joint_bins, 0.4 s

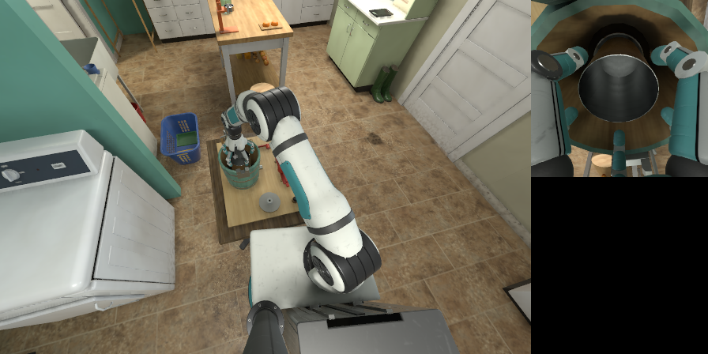R joints -26 56 79 0 45 -9, 628 275 226, 0 0 -100, 82 57 0, 121, tips 0 -69 147, 65 -21 147, 40 56 147, -40 55 147, -65 -21 147. Torso joints 869. Base. Camera 11 184 1039, 50 -4 -86, -8 -100 0

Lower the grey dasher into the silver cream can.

128 109 133 128 142 128 197 128 128 128 128 128 128 128 128 128 128 128 128 128 128 128 128 128 128 128
